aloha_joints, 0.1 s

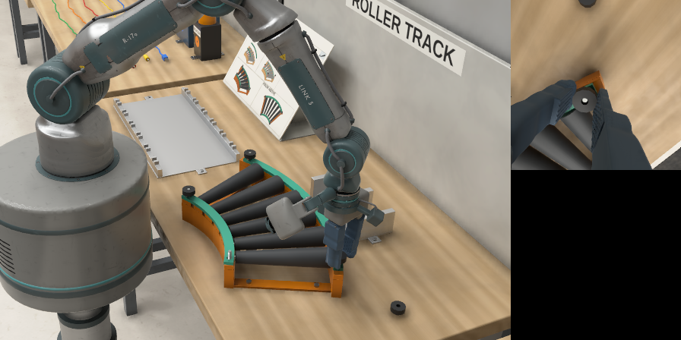R joints 58 46 99 0 34 -152, 330 -483 936, 0 0 -100, -100 -7 0, 27. Torso joints 295. Base. Camera -534 -1235 1838, 56 65 -52, 77 -64 3
[1.016, 0.807, 1.733, 0.000, 0.601, -2.658, 0.29, 0.295, 0.000, 0.000, 0.000]

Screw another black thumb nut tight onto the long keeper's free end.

[1.017, 0.805, 1.739, 0.003, 0.597, -2.578, 0.01, 0.295, 0.000, 0.000, 0.000]
